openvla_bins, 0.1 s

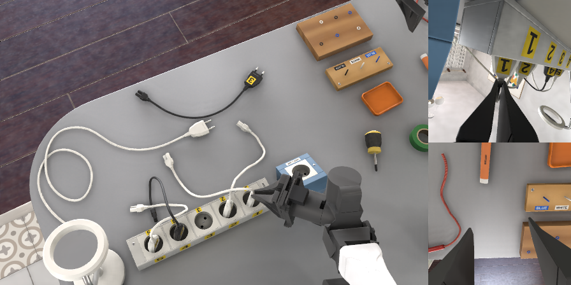R 487 -284 1200, -6 42 91, -80 53 -30, 75. L 88 108 1053, -88 -26 38, -40 85 -33, 7. Camera 1082, 3 -41 -91

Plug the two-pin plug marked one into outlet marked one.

128 128 128 128 128 128 255 128 128 128 128 127 128 0
